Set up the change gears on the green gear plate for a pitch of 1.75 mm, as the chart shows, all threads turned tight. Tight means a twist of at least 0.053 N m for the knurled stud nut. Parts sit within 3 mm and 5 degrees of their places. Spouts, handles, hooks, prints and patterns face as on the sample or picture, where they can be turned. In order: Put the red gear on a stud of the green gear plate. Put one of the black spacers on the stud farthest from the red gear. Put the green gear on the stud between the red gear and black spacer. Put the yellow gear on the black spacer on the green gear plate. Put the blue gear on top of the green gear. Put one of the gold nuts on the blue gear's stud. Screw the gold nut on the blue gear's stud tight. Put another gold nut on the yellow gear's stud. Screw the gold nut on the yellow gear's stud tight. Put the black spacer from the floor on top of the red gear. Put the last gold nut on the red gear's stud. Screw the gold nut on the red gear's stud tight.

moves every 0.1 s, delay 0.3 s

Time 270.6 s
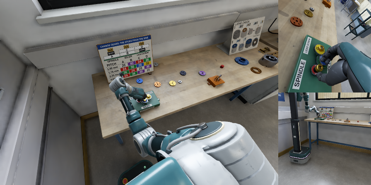C554 R500663358507600505597492521029t515525625i523568626m506569625r490539564l478540557e512630279 E470554

R501499501501447500500l500500501e574492500
R501498502501447501500l500499501
R501498502501447501500
R501498502501448501500e570463523
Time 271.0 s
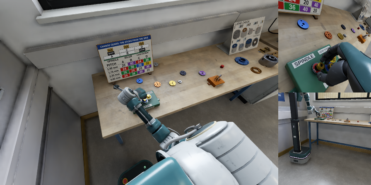C554 R499663357503600507554492584028t515525624i523568626m506569625r490540566l479540559e541634274 E470554

R501497503501448501500
R500497503500450501500
R500497503500455501500
R500496503500459502500
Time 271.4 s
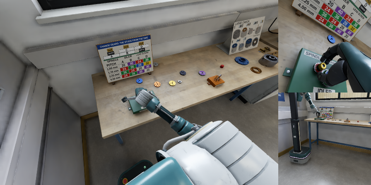C554 R499664357498600507478492597028t515525624i523568626m506569625r490540566l478539560e571624279 E470554

R500495504501463502500m500499500
R501495505501466502500
R501496505501467501500
R500496506501464501500
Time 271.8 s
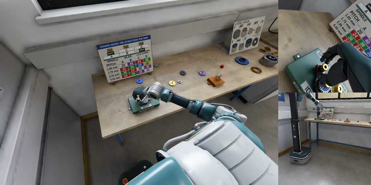C554 R498664356494600503421493561028t515525624i523568626m506569625r490540566l478539560e587603296 E470554

R498496504501459501500
R497496502500455501500
R497497500500451501500
R498498500501448501500
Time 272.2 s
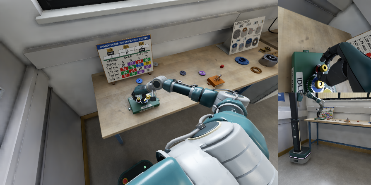C554 R499664357493600500401493515028t515525624i523568626m506568625r490540566l478539560e586595306 E470554

R498498500501447501500
R498499500500447500500
R498500500500446499500t499500500
R498500501501448499500
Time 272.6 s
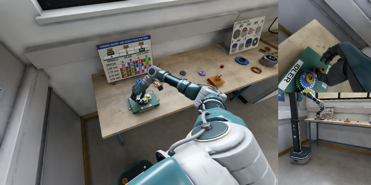C554 R498664357493600495415491448028t515525624i523568626m506568625r490540566l478539560e570599315 E470554

R499499500501455499500
R500499500501465499500
R500499500501480499500
hold
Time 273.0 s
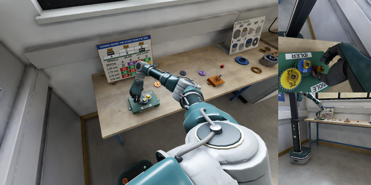C554 R498664357497600491475491404028t516525624i523568626m506568625r490540566l478539560e548598325 E470554

hold
hold
R500501497t500504500i500494499m500496500
R501501496500500500500t500505500i500493499m500495500
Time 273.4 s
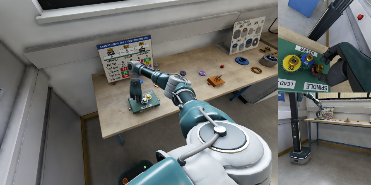C554 R499664357501600491508491401028t515525624i523568626m506568625r490540566l478539560e541596327 E470554

Rt500505500i500494500m500495500
Rt501500500i500496500m500495500
R500500498t501500500i500496500m500495500
R500500498500502500500i500495500m500495500
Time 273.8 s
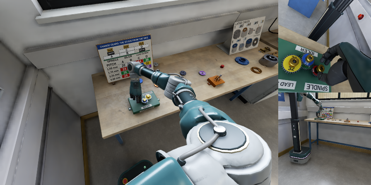C554 R499665357501600491508491401023t515527625i523564625m506565625r490540566l478539560e541596327 E470554

R500500498500514500500i500495500m500495500e508499499
R501500498500528500500i500495500m500495500
R501500498500542500500i500500499m500495500
R501501498500552500500m500495500
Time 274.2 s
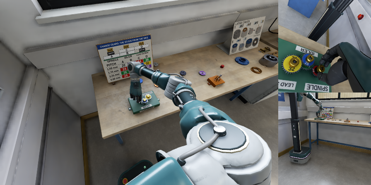C554 R499665357501600491507491401018t515526625i523558625m506559625r490540566l478539560e542596327 E470554

R501501498500557500500t501509498i500497499m500498499
R502501498500558500500t502517496i499492498m499495497r500500497l501501498e558504471
R502501498500558501500t503525493i498489497m499491495
R502501497500557501500t505524493i498490497m499489494r500500497l501500497
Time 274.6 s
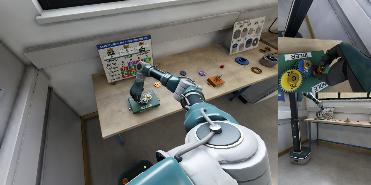C554 R499665357496600492453491412016t514525625i524557625m506554626r490540566l478539560e555599322 E470554

R502501496500551500500i497490496m499488493r500500497l501500497
R501501496500544500500t506521493i497489495r500500497
R501501496500540500500i497488495m500486493r500500497l500500498e522493483
R501501495500538500500i497487495r500500497l500500498e514508477
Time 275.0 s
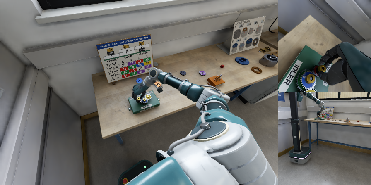C554 R499665358492600498403491475011t512529624i524555625m506556626r490540564l479540557e578599310 E470554

R500501495500537500500e506522470
R500501494500538500500t505519494m499487493r500501497l500501498e497532466
R500501494500541500500e485542460
R500501495500544500500e471551456
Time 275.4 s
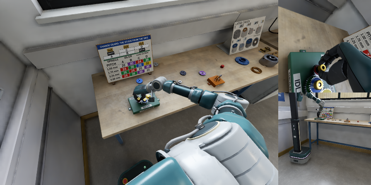C554 R499665358492600503406492534011t513531624i524556626m506557626r490540560l479539554e588597301 E470554

R500501496500549500500t505518494i497485493m501486492r500501498l500501499
R500501496500554499500
R500501495499557499500
R499500495499558500500t502518494m498488494r499502499l500501499e422531479
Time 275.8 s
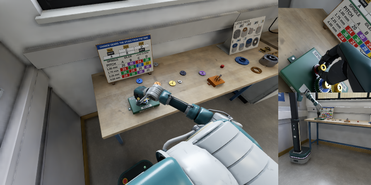C554 R498665358494600507441491580011t514531624i524557626m504557626r490541558l479540552e582614285 E470554

R498500495499558499500e428517497
R498500495499557499500i496483493m498486493e439506515
R499500496500557499500e439499521
R499499496500558499500e434494520
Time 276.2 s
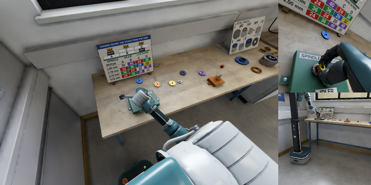C554 R500665358500600509516492598012t517531624i525558626m508557626r490542556l478541551e554632272 E470554

R498499496499557499500e435488522
R498498498499554500500e431482519
R498498498500552500500e423474513
R498498498500550500500t502521494i495487495m497489495e424464516
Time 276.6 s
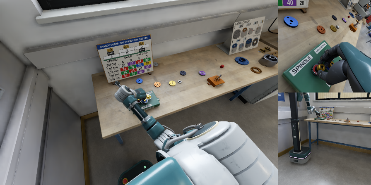C554 R500665358507600505584491554011t516530624i526556625m508556625r490543556l478542551e528633278 E470554

R498498497499548499500e436456525
R498499498499547499500e452453533
R498499497499547500500e468453539
R498498497500545500500e483457539
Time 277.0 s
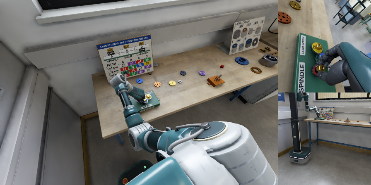C554 R501665358508600499598492480011t515528624i525554625m508555625r490543556l478542551e498623285 E470554

R498498498499541500500e495464537
R498498498499531500500
R499498498500515500500
R499499497500504500500
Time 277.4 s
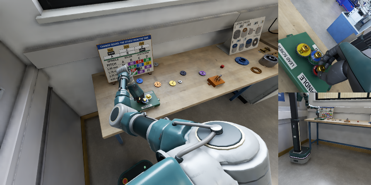C554 R501666357505600494563492423011t515528625i524555625m505554625r490543556l478542551e484604299 E470554

hold
hold
R499498498t501511497i498493497m500496498e500496503
R499497498t499500500i500499500m500501500e499495504
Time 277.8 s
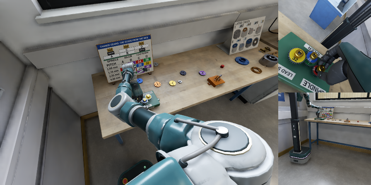C554 R500665357503600492539491408011t515528625i525555626m505553625r490543556l478542551e484599305 E470554

R499496499t500499500i500501500
R499496499500497500500t500499500i500501500m500501500
R499496499501486500500t500498499i499502499m500502499
R499497498501473500500t500497499i499502499m500502499e499517481
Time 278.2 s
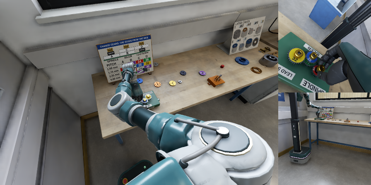C554 R500665357503600492538491408012t515527625i525556626m505554625r490543556l478542551e483598305 E470554

R500497498500459500500t500493500i500511499m500513500r500498504l501498502e504531468
R500498498500451499500t500496500i500512499r500499504l500499503e513541460
R499498498501447500500t500500501i499509499m501509500r500498507l501498506e524547457
R499498498501446500500t500504500i499502500r500500504l500499504e540548460
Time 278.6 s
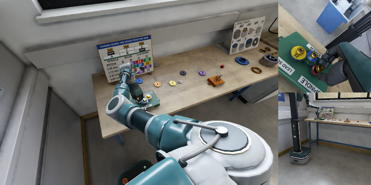C554 R500664358505600493556492417018t515525624i525560626m505557625r490543556l478542551e482601301 E470554

R500498498500445500500r500500504e557546467
R500499498500444500500r500500502l500500502e574540478
R499500498500443500500r500500502e584531486
R499501498500443500500i500499500e580520487
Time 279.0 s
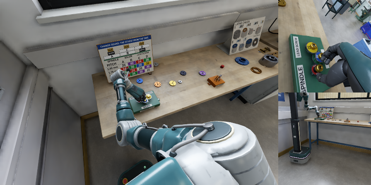C554 R501663358508600499597492478031t515523625i524570625m506568625r490541562l478540556e492620283 E470554

R499500499501443500500r500500501l501500501e576510488
R500499499501444501500r500499501l501500501e578501493
R501499500500444501500
R501499501501443501500r500499501l500499501e578483506
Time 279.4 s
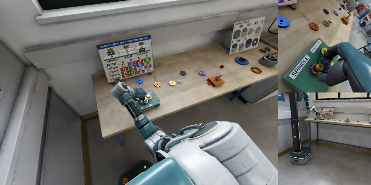C554 R500663358508600504581491557028t515525624i524569625m506568625r490541564l478540558e524634275 E470554

R501498502501443501500
R501497502501444501500
R500497503501447502500e566450537
R500497503500450502500
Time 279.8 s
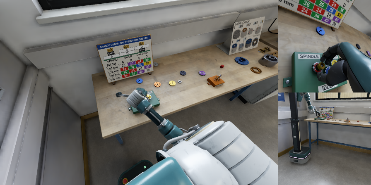C554 R499664357502600508512492599028t515525624i524568625m506568625r490540566l479539559e556631274 E470554

R501497503500455501500
R501496504500460501500
R501496504500464502500
R501495505501465502500
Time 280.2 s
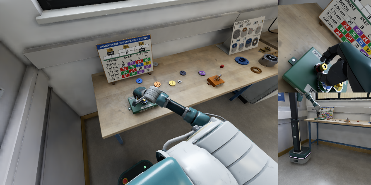C554 R498664356496600506437493578028t515525624i524568625m506569625r490540566l478539560e583612288 E470554

R501495506501464501500
R499495505501462501500
R498496503500459501500
R498497501500452501500
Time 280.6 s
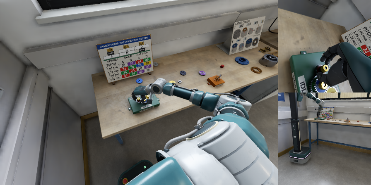C554 R499664356493600502406493532028t515525624i524568625m506569625r490540566l478539560e588596303 E470554

R498498501500445501500
R497499501500443501500
R497499501500443500500
R498499500501443499500
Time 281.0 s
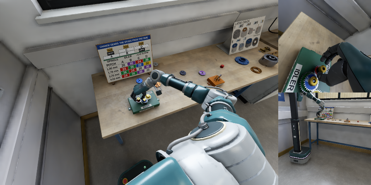C554 R499664357492600497404492472028t515525624i524568625m506569625r490540566l478539560e577598311 E470554

R499499500501445499500
R499499500501452499500t499501500
R499499500500464499500
R499499500500481499500
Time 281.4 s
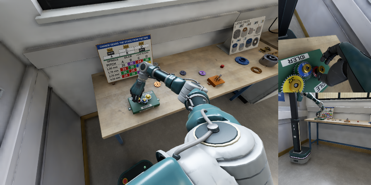C554 R498664357495600492456491411029t516525625i524568625m506569625r490540566l478539560e554599322 E470554

R500499500501494499500
R501499500501499499500
hold
hold
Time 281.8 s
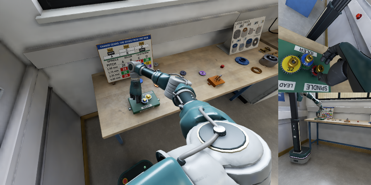C554 R499664357500600490507490401028t515525625i524568625m506569625r490540566l478539560e541596327 E470554

hold
R499500497t500502500i500499500m500499500
R500501496t500505500i500496500m500496500
Rt500505500
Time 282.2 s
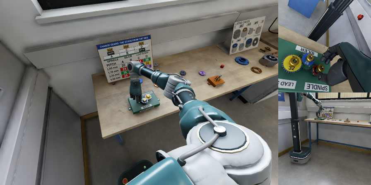C554 R499664357501600491508491401028t515525625i524568625m506569625r490540566l478539560e541596327 E470554

Rt500500499i500496500m500496500
Rt501500499i500496500m500496500
R500499497500502500500i500496500m500496500
R500499498500514500500t501500500i500496500m500496500e508499499
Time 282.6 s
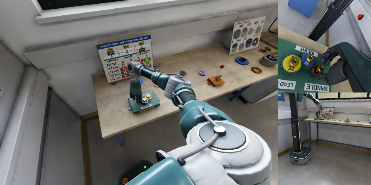C554 R499665357501600491508491401023t514527625i524565625m506565625r490540566l478539560e541596327 E470554

R500500498500528500500i500496500m500496500
R501500498500542500500i500496500m500496500
R501501498500552500500i500495500m500495500
R501500498500557500500i500495500m500495500e554508476
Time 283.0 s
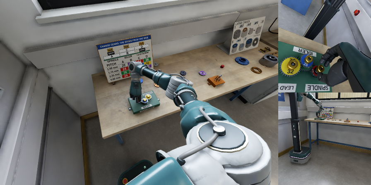C554 R499665357500600491494491401020t515525624i524560625m506560625r490540566l478539560e543597327 E470554

R501500497500558501500i500495500m500495500
R500500498501558501500t501502500m500499500
R501500498500557500500t501510498i499497499m500496498r500500499l501500499
R501500499500551500500t502518495i498495497m499492495r500500497l501501497e541490475
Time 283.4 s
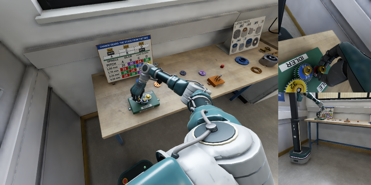C554 R498665357494600494428492431016t514524624i524555625m506556626r490540566l478539560e560600319 E470554

R501500499501544500500t502522494i498492496m499487493
R501501498501540500500t502519494i498492496r500500497l501500497e523494482
R501500498500539501500t501517495m499485492r500500497l501500498e514511474
R501500497500539501500l500500498e505525468
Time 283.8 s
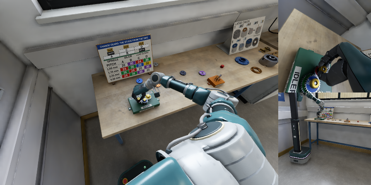C554 R498665357492600500400492500011t515529624i523552625m506558626r490540564l479539558e581598308 E470554

R501500497500539500500r500500497l500500498
R501500497500542499500m498484492l500500498e483543459
R501500497501545499500r500501497l500501498
R502500497501550499500
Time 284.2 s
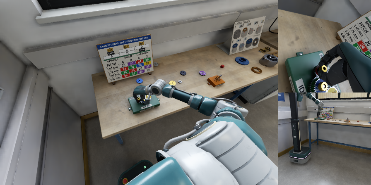C554 R498665357492600504416491553010t515530624i523552625m507559626r490540561l479539555e587602297 E470554

R502500497500554499500
R502500496500557499500t500514496m500483491r500501498l500501498
R502500496500558499500e424529481
R501500495499559499500t498513496i497488495r500501499e433515502
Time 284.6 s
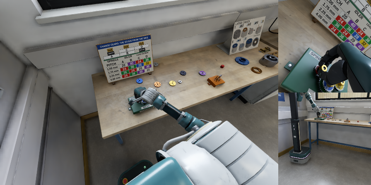C554 R498665358496600508467491594010t516531623i524554625m505559626r490541558l478540553e575621280 E470554

R501500494499558499500e444503521
R501499494499558499500t496513496r500502499l500501500e441498523
R501499494499558499500e435494520
R499499493499557499500
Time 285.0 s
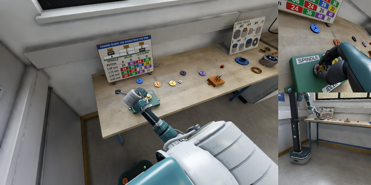C554 R499665358503600508547492588010t518532624i524555625m506559626r490542556l478541551e546634272 E470554

R499498494499554499500t494515494i497489495e428481516
R499498494499552500500e421472512
R498498494498550500500e424463516
R497498494498548499500t495518494i498492497m500487493e437456526
